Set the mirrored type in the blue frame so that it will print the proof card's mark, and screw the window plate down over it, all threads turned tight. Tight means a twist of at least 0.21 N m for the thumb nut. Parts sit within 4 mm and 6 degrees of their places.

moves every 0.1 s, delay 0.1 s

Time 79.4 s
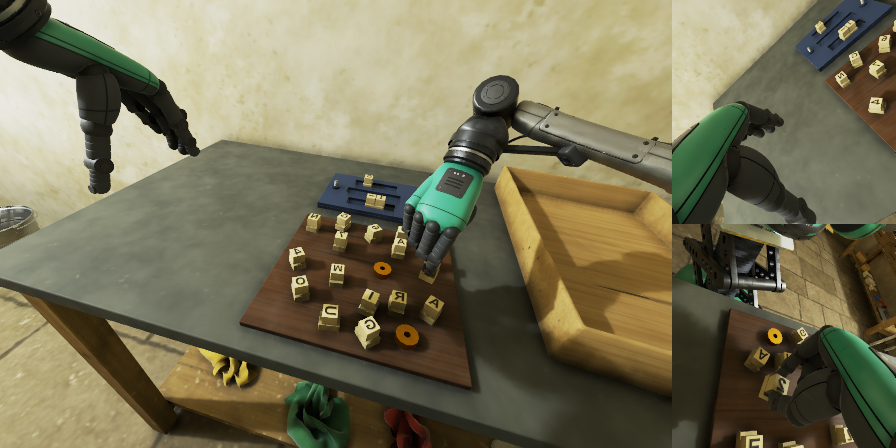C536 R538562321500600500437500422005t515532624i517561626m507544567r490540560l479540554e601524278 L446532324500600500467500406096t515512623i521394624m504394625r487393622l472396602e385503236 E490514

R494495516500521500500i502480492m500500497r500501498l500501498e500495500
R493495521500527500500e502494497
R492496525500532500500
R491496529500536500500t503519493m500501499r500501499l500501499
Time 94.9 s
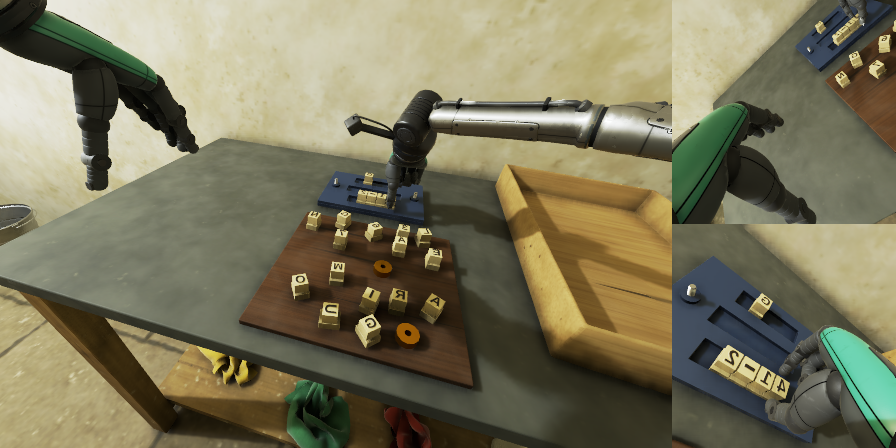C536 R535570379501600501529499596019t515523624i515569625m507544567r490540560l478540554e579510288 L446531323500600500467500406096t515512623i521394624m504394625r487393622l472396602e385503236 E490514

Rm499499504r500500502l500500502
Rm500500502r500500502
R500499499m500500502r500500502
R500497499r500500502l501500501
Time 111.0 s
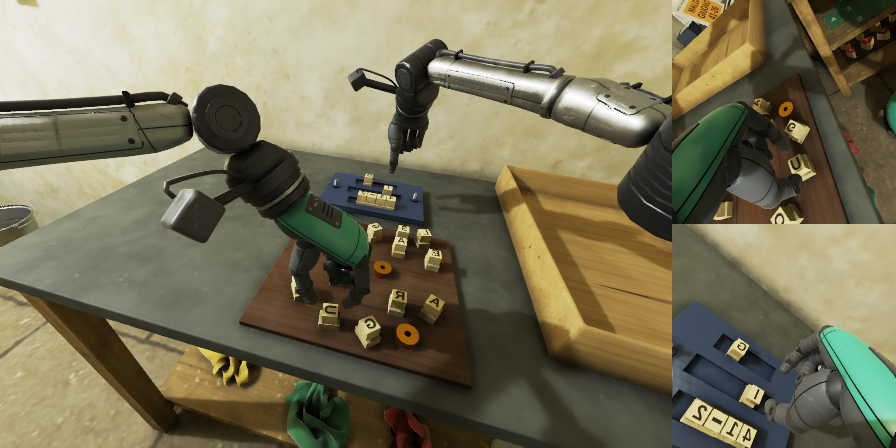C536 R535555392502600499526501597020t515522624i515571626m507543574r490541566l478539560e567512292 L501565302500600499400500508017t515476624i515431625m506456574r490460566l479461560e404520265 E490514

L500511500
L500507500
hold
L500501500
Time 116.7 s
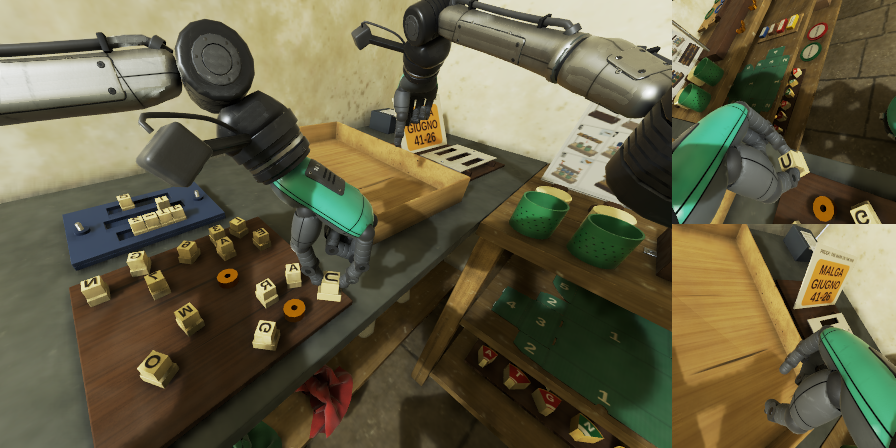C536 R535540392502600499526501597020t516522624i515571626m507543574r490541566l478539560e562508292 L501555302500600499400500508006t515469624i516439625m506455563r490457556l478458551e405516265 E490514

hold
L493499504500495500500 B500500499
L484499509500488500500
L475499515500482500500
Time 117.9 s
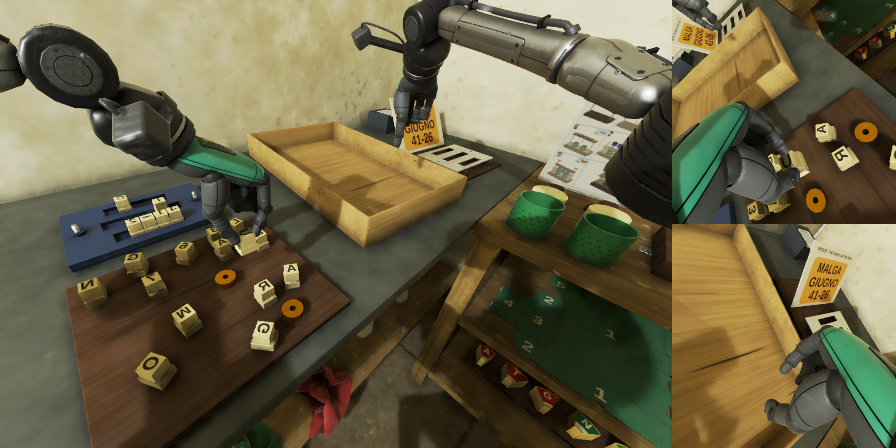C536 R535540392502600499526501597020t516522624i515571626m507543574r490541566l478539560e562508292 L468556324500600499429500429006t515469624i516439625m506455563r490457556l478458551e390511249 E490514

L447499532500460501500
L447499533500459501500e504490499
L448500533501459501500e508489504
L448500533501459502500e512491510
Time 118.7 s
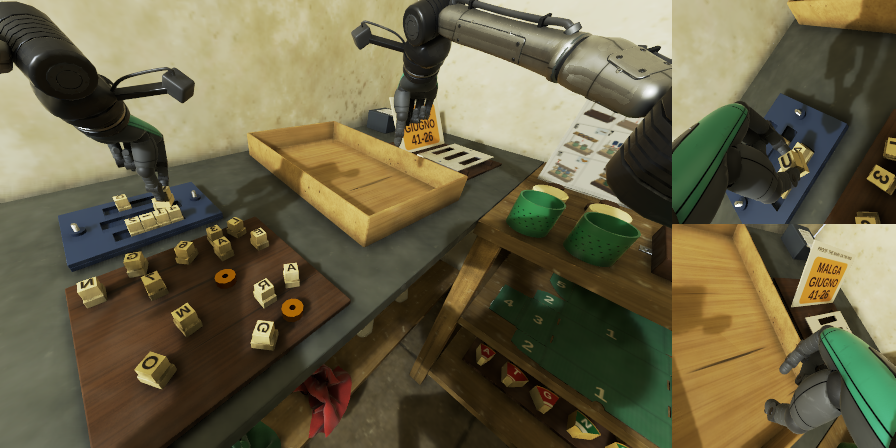C536 R535540392502600499526501597020t516522624i515571626m507543574r490541566l478539560e562508292 L427556350501600500532500405006t515469624i516439625m506455563r490457556l478458551e394505250 E490514

L469505519500475501500e518503518
L478509515500482501500e515507518
L485509511500488501500e512503512
L492506505500494501500e507502507
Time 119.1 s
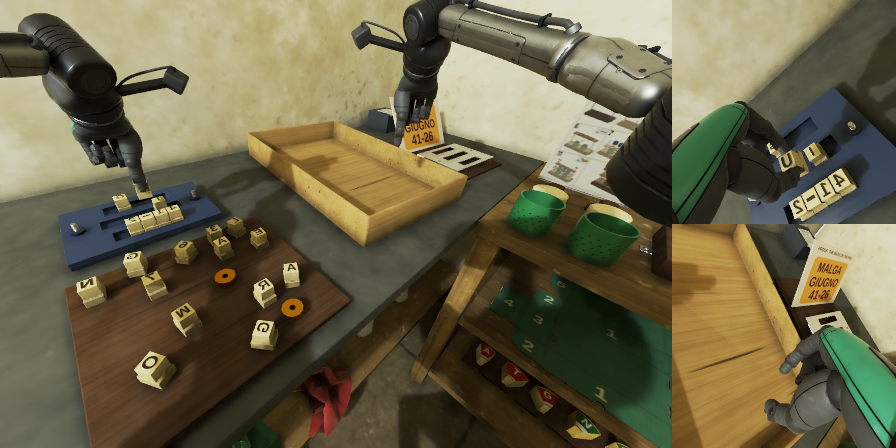C536 R535540392502600499526501597020t516522624i515571626m507543574r490541566l478539560e562508291 L413558359501600500563500422006t515469624i516439625m506455563r490457556l478458551e401507258 E490514

hold
hold
L501500499
hold
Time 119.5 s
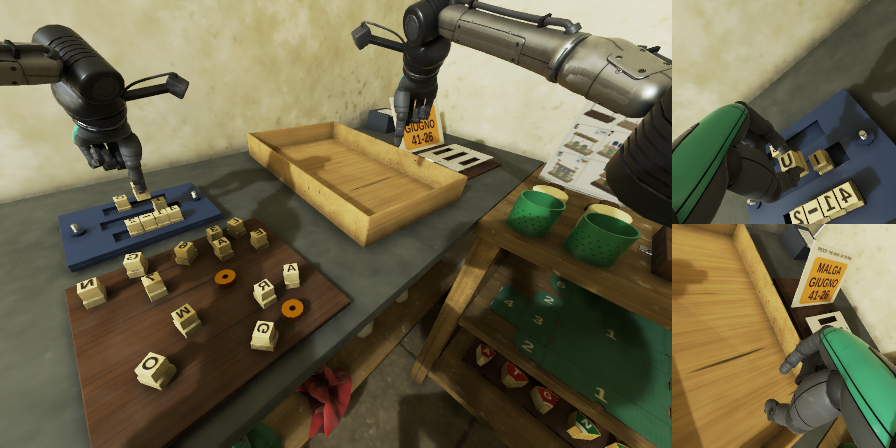C536 R535540392502600499526501597020t516522624i515571626m507543574r490541566l478539560e562508292 L411560360500600500567500426006t515469624i516439625m506455563r490457556l478458551e402507259 E490514

L500504499500499501500
L498510499500499502500
L498515499500499502500
L499516499
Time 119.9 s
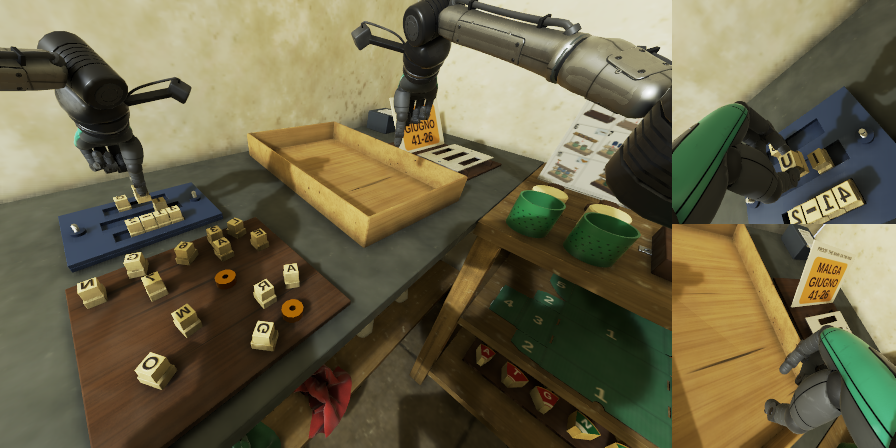C536 R535540392502600499526501597020t516522624i515571626m507543574r490541566l478539560e561508292 L411562360499600500568501426006t515469624i516439625m506455563r490457556l478458551e402508260 E490514

L500513499
L500511500
L500509500
L500508500
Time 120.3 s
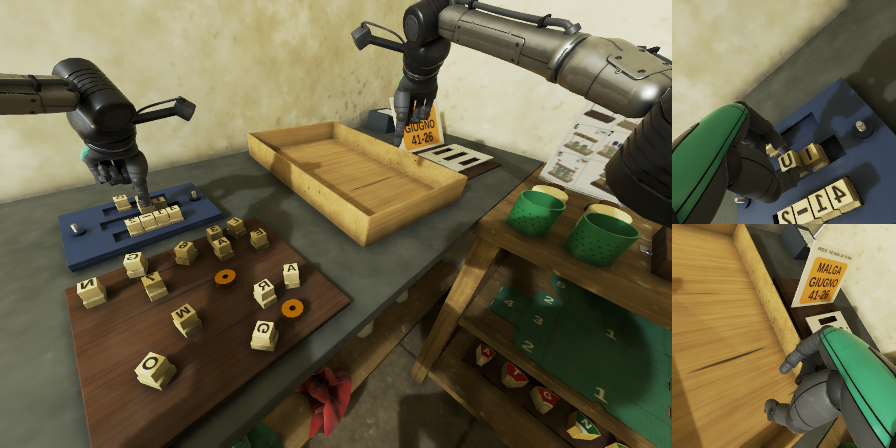C536 R535540392502600499526501597020t516522624i515571626m507543574r490541566l478539560e561508292 L411567360498600500568501427006t515469624i516439625m506455563r490457556l478458551e402510260 E490514

L501506500
L502504501
L503503502
hold
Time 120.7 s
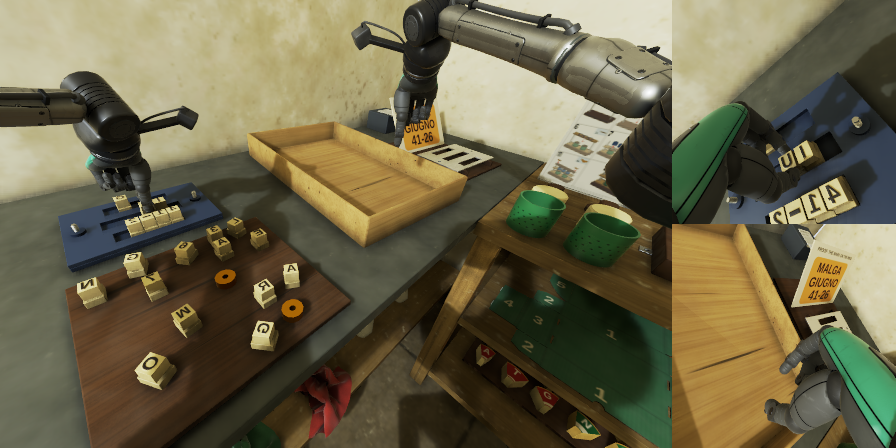C536 R535540392502600499526501597020t516522624i515571626m507543574r490541566l478539560e562508292 L411570360498600500568501427006t515469624i516439625m506455563r490457556l478458551e402511261 E490514

L501501500
hold
hold
Lt501490497i501509497
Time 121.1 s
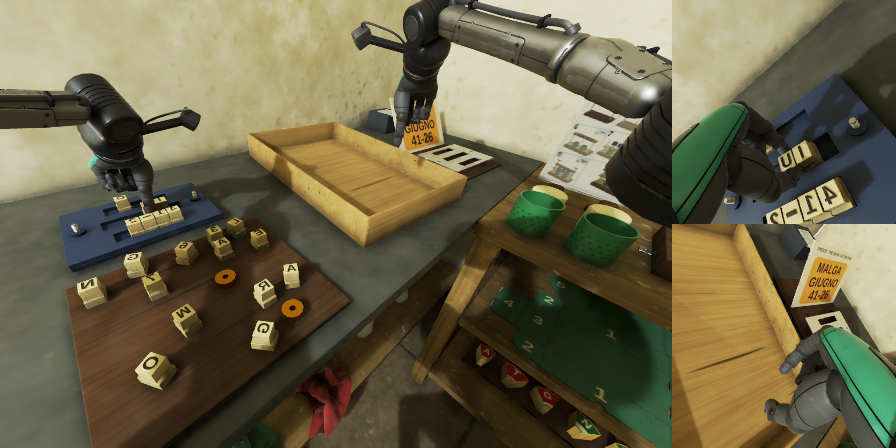C536 R535540392502600499526501597020t516522624i515571626m507543574r490541566l478539560e561508292 L411571361498600500568501427006t515468624i515439625m506455563r490457556l478458551e402511261 E490514

Lt500501500i500501500
Li500499500
Lt500502500i500499500
Lt500502500i500498500
Lt500503500i500498500
Lt501506500i500493500m500501504r500502504l501502502
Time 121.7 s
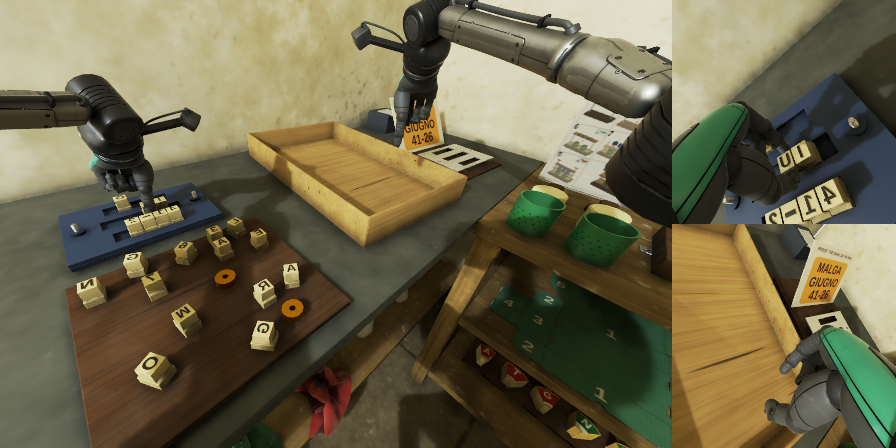C536 R535540392502600499526501597020t516522624i515571626m507543574r490541566l478539560e561508292 L411571361498600500568501427010t515471624i515436625m506455563r490457556l478458551e402511261 E490514

Lr500501503l500501503
Lt500504500m500501508r500502507l501502506
Lm500501507r500500504l500501504
Lm500500506r500500504
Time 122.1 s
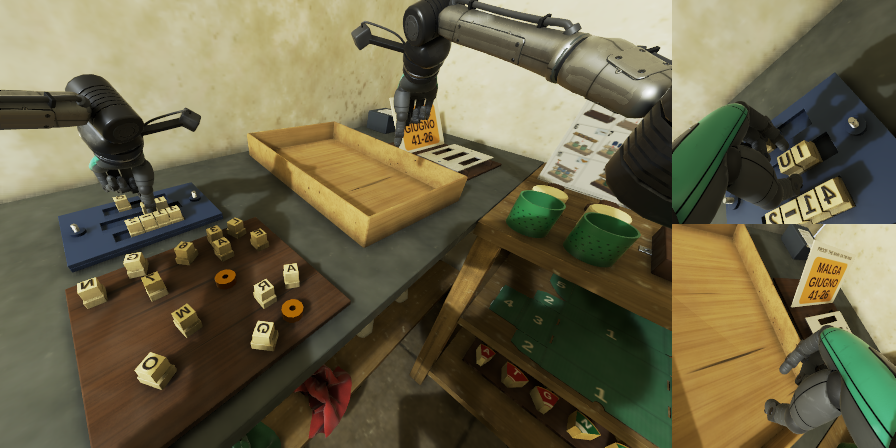C536 R535540392502600499526501597020t516522624i515571626m507543574r490541566l478539560e561508292 L411571361498600500568501427018t515477624i515430625m506456569r490459561l478460555e402512261 E490514

L500499500m500500502r500500502l500500502
L500497500m500500502r500500502
L500495500r500500502l501500502
L500491500
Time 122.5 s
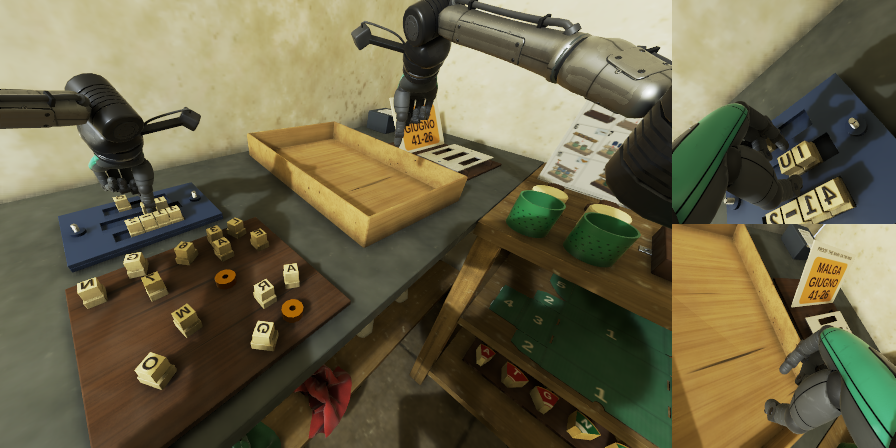C536 R535540392502600499526501597020t516522624i515571626m507543574r490541566l478539560e561508292 L411571361498600500568501427019t515477624i515429625m507457573r490459564l478460558e402511261 E490514

L500485499r500501501
L502482498l500500501
L505482496r500501501e502490497
L511486493
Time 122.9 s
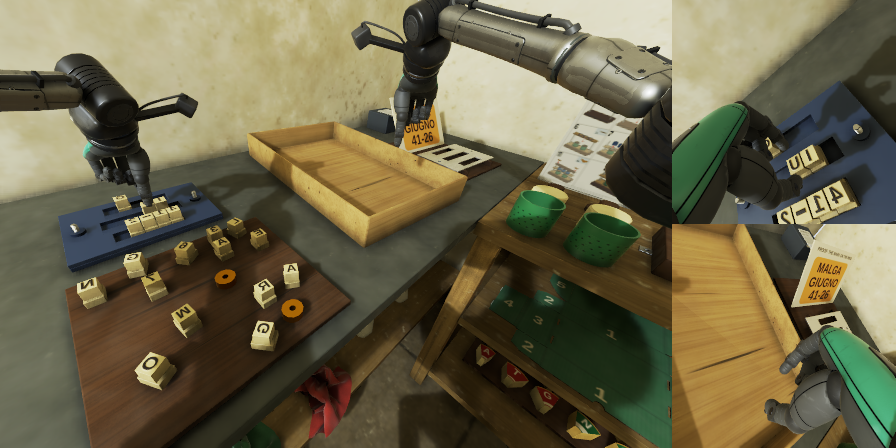C536 R535540392502600499526501597020t516522624i515571626m507543574r490541566l478539560e561508292 L412565360498600500568502427019t515477624i515429625m507457574r490459565l478461559e402510260 E490514

L519489488500499500500
L528492482m500500501
L535495476500499500500
L542497471500498499500e501487493
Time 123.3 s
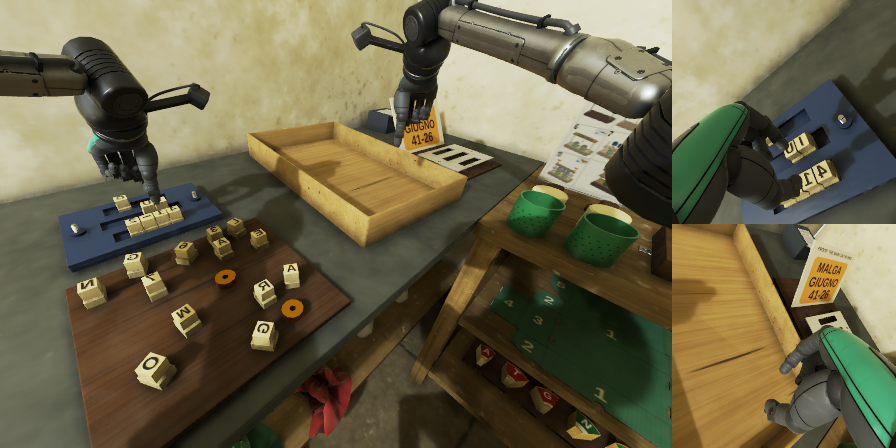C536 R535540392502600499526501597020t516522624i515571626m507543574r490541566l478539560e562508292 L420561355498600501569502427019t515477624i515429625m507457574r490460566l478461560e402506259 E490514

L548498468e506485496
L550499467499498499500
L548500469
L542502472499499499500
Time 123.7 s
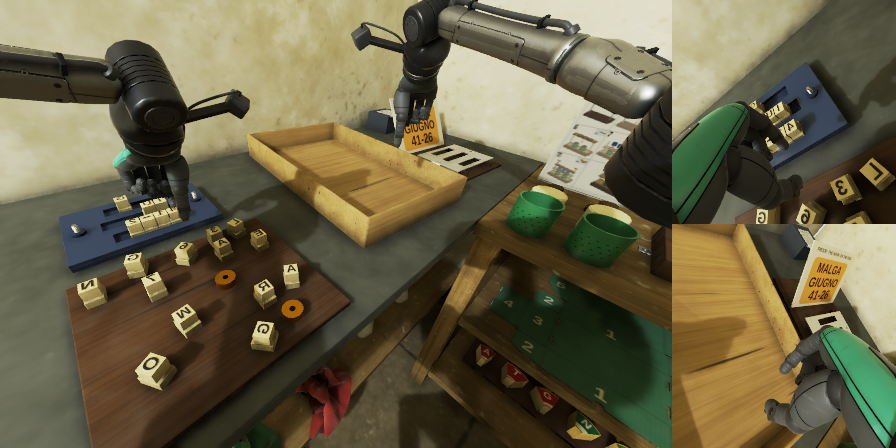C536 R535540392502600499526501597020t516522624i515571626m507543574r490541566l478539560e561508292 L439561342499600501571501429019t515477624i515429625m507457574r490460566l478461560e404501257 E490514

L535504477499499499500
L527506482e510494503
L519508487500499500500
L511507492
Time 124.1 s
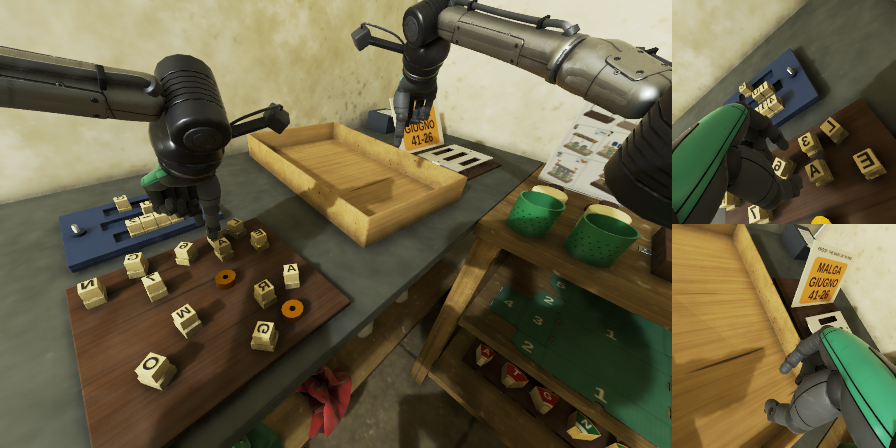C536 R535540392502600499526501597020t516522624i515571626m507543574r490541566l478539560e561508292 L452563333499600500571500430019t515477624i515429625m507457574r490460566l478461560e408498258 E490514

L505504496
hold
hold
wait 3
L499499500
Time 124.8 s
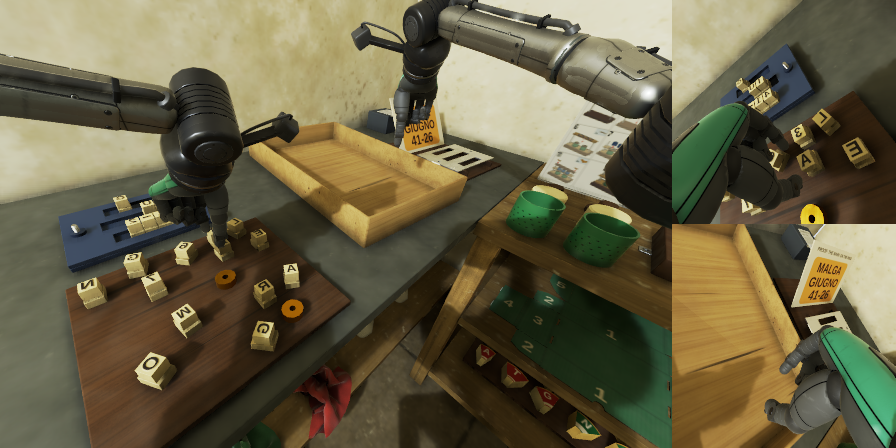C536 R535540392502600499526501597020t516522624i515571626m507543574r490541566l478539560e561508292 L454564332499600500572501430019t515477624i515429625m507457574r490460566l478461560e409498258 E490514

hold
hold
hold
L505500504500501499500
L509502507
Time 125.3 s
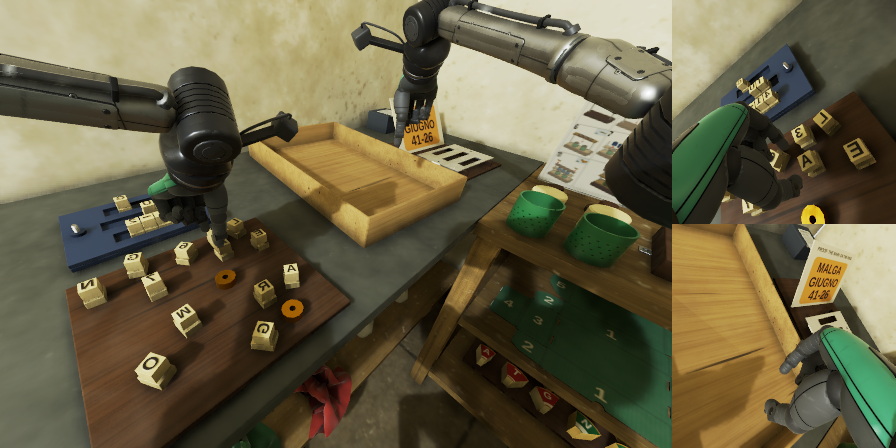C536 R535540392502600499526501597020t516522624i515571626m507543574r490541566l478539560e561508292 L454564332499600500572501430019t515477624i515429625m507457574r490460566l478461560e409498258 E490514

L508505506499501500500
L504508502
L500510500500500500500
L499512499
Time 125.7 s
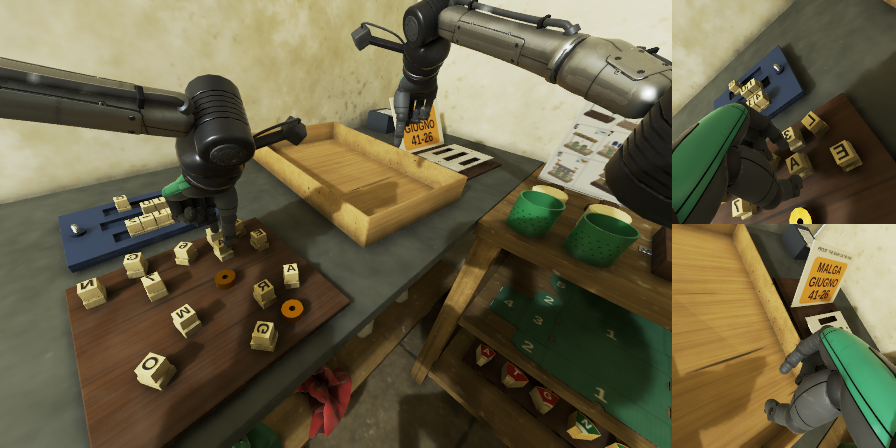C536 R535540392502600499526501597020t516522624i515571626m507543574r490541566l478539560e561508292 L456567334500600499571500430019t515477624i515429625m507457574r490460566l478461560e411499261 E490514

L499511499
L500508500
hold
hold
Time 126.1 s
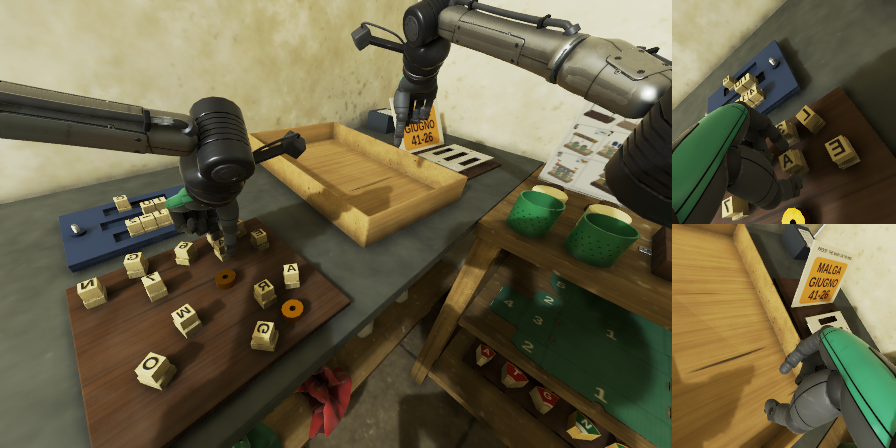C536 R535540392502600499526501597020t516522624i515571626m507543574r490541566l478539560e561508292 L456571334500600499571500430019t515477624i515429625m507457574r490460566l478461560e411501262 E490514

hold
Lt500496500i500505500
hold
hold
Lt500497500i500505500
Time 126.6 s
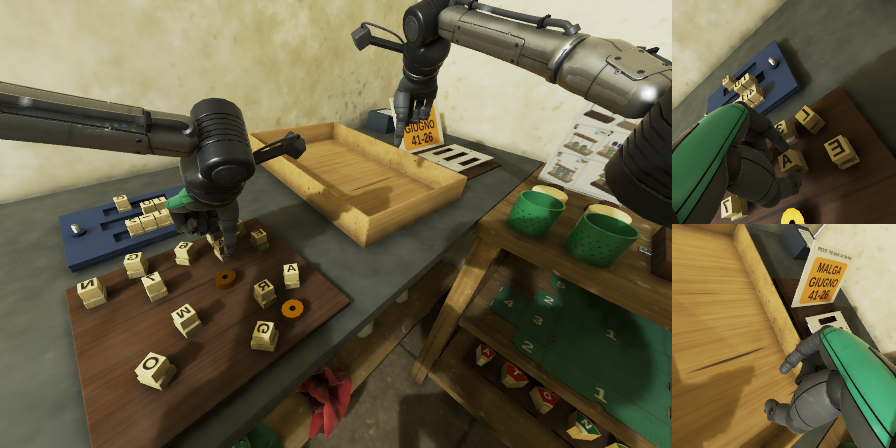C536 R535540392502600499526501597020t516522624i515571626m507543574r490541566l478539560e561508292 L456571334500600500571500430013t515474624i515433625m507457574r490460566l478461560e411501262 E490514

Lt500497500i500505500
Li500505500
Lt500497500i500505500
Lt500496500
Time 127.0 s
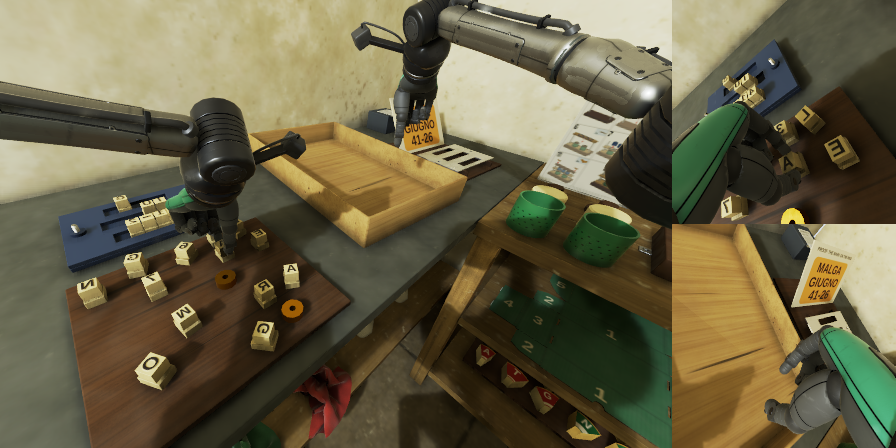C536 R535540392502600499526501597020t516522624i515571626m507543574r490541566l478539560e561508292 L456571334500600500571500430009t515472624i515438626m507457574r490460566l478461560e411501262 E490514

Lt500494499i501507498m500500499r500500499l501500499
Lt501487496i502514495m500500497r500500497l501500498
Lt502481494i504520492l501500497
Li503518493m500500497r500500497
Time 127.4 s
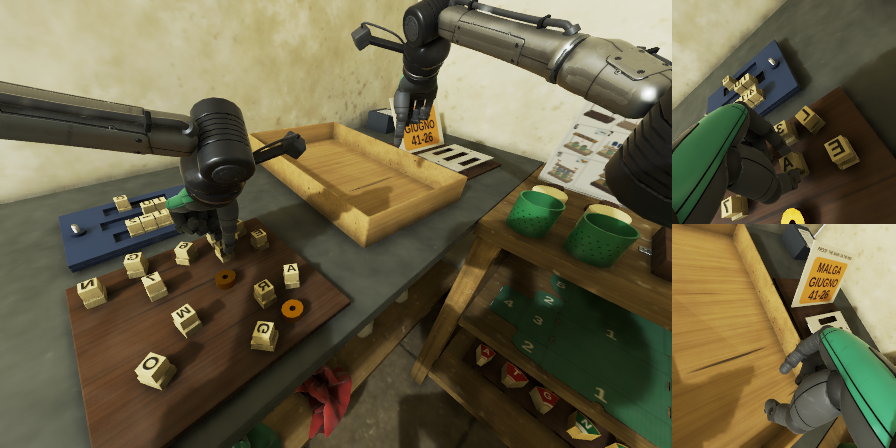C536 R535540392502600499526501597020t516522624i515571626m507543574r490541566l478539560e561508292 L456571334500600500571500430006t515470624i516440625m507457573r490460564l479460558e411501262 E490514

L500495499t502480493i503520492m500500497r500500497l501500498
L500486499m500500497l501500498
L500479500m500500497r500500497l500500498
L500476500e502489494
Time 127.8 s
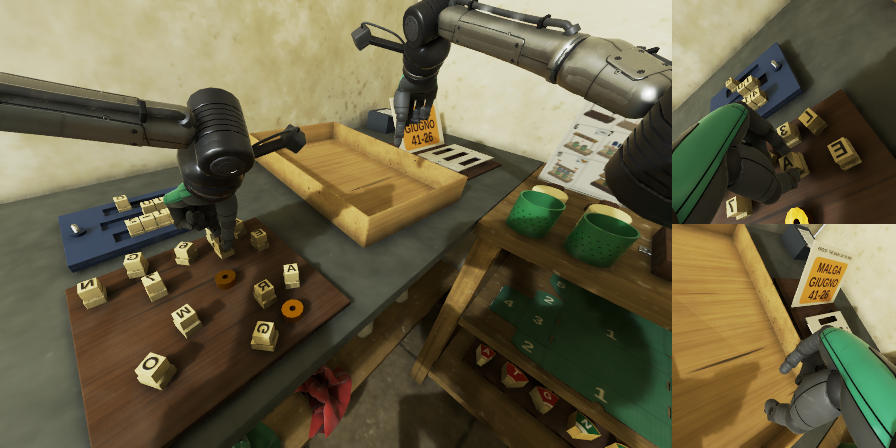C536 R535540392502600499526501597020t516522624i515571626m507543574r490541566l478539560e561508292 L456567334500600500571500430006t515470624i516441625m507457569r490460561l479460555e411500261 E490514

L496479501t502481494m500500497r500499497l500500498
L489484503
L479490507m500500497r500499497l500499498
L470494510500501500500
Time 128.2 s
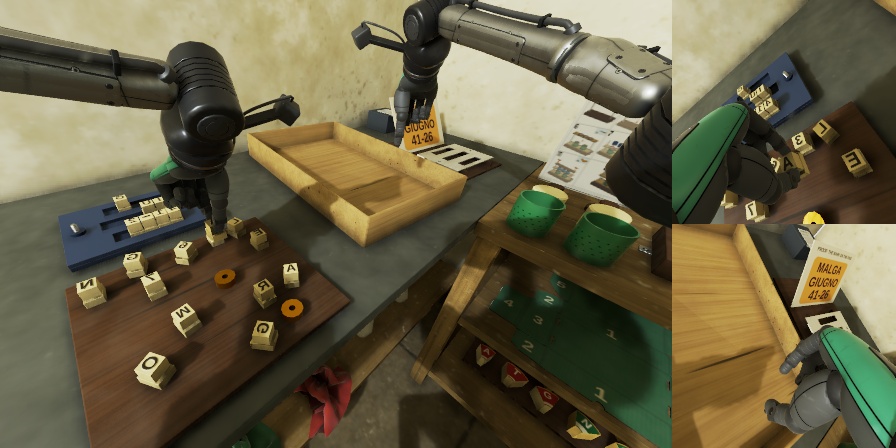C536 R535540392502600499526501597020t516522624i515571626m507543574r490541566l478539560e561508292 L453560335500600500571500430006t515470624i516441625m507456566r490459558l479460553e410497259 E490514

L461496513t502480494m500500497r500499498l500499498
L452497515e480507489
L446498518e481507489
L441499519500501500500m500499499r499498499l500499499e481510490
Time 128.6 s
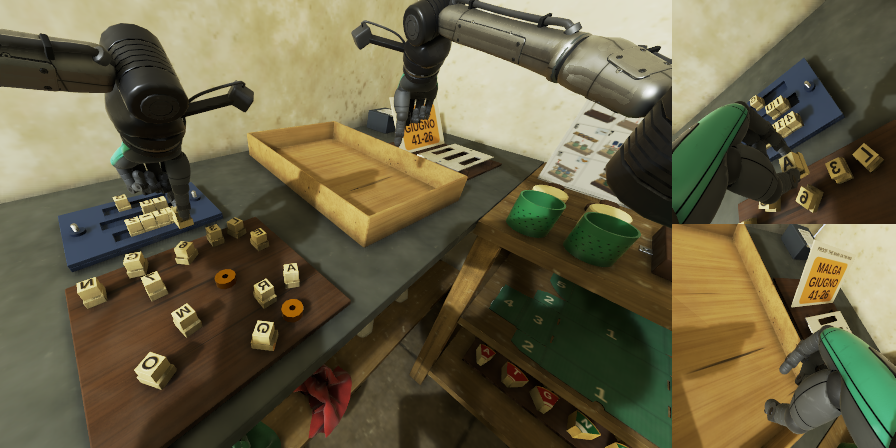C536 R535540392502600499526501597020t516522624i515571626m507543574r490541566l478539560e562508292 L437558341500600499570499429006t515470624i516441625m507456563r490458556l478459551e403499255 E490514

L439500520e483511491
L438501520e487511494
L441501520501501500500
L446501518
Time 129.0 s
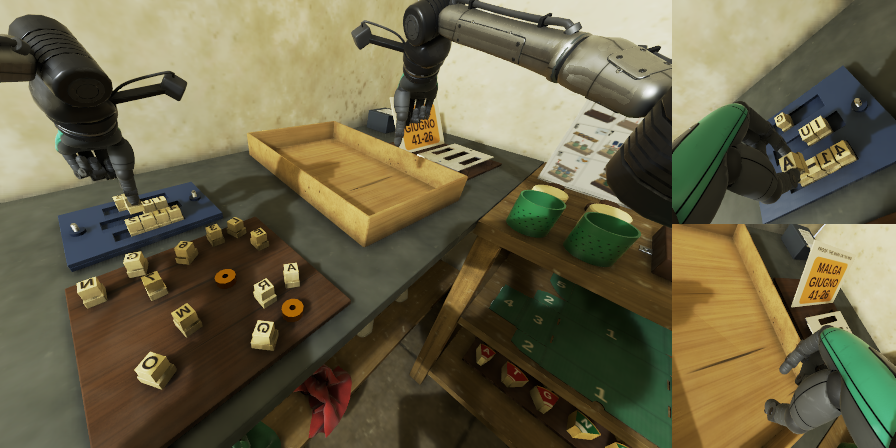C536 R535540392502600499526501597020t516522624i515571626m507543574r490541566l478539560e562508292 L412558349500600499570499428006t515470624i516441625m507455563r489457555l478458551e397503252 E490514

L453503515
L460504513
L469507510
L479509507
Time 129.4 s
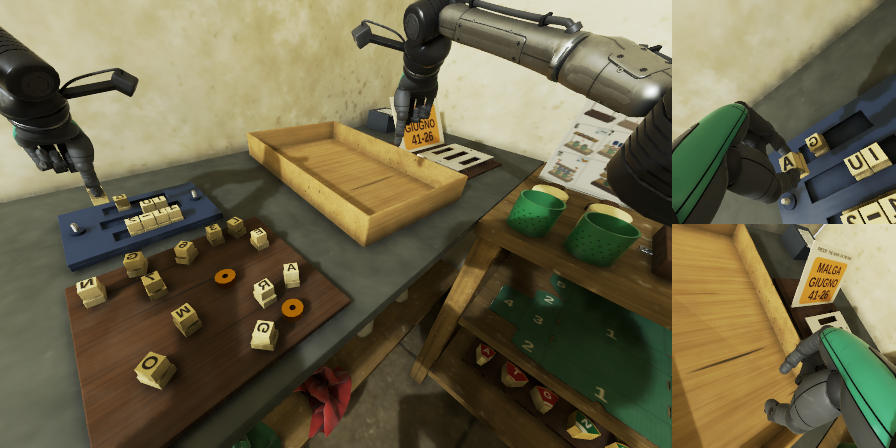C536 R535540392502600499526501597020t516522624i515571626m507543574r490541566l478539560e562508292 L394560356501600499569499428006t515470624i516441625m507455563r489457555l478458550e394509253 E490514

L488507504500501501500e501502501
hold
L499499500
hold
